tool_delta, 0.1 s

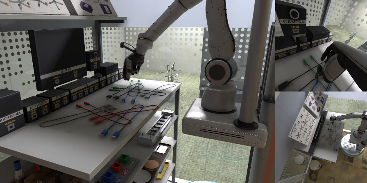R -82 345 1345, -30 95 -6, -19 1 98, 13, tips 24 41 155, 25 88 156, 9 61 105, -14 57 94, -30 56 85. Base. Camera 415, 0 30 95, 100 1 0

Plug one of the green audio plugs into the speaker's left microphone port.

R506514522496508510499t500501500i500499500m500500500r500500501l500500500
